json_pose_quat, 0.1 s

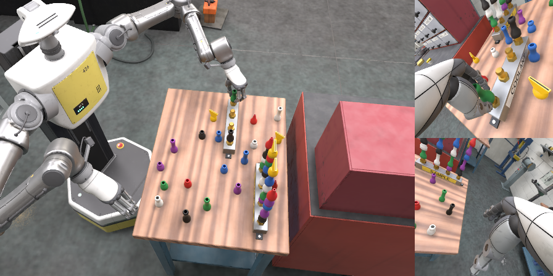R 511 -298 264, 0 0 -100, 100 0 0, 104, tips 9 -10 133, 25 112 135, 7 113 135, -11 113 131. L 590 391 89, 1 -2 -100, -95 31 -2, 21, tips 15 -32 134, 26 -70 135, 6 -68 135, -11 -47 60. Base. Camera 943 -506 1196, -26 48 -83, 88 48 0
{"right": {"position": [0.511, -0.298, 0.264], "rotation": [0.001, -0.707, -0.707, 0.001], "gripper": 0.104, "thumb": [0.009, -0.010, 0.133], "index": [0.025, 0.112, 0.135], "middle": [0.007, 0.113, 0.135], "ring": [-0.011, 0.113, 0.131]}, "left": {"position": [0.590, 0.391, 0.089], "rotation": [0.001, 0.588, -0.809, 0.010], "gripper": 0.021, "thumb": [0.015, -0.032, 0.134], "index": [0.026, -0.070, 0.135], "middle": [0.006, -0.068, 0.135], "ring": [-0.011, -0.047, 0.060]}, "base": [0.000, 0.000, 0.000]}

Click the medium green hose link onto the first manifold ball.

{"left": {"position": [0.590, 0.390, 0.089], "gripper": 0.008, "thumb": [0.015, -0.032, 0.135], "index": [0.026, -0.069, 0.135], "middle": [0.006, -0.067, 0.135]}}
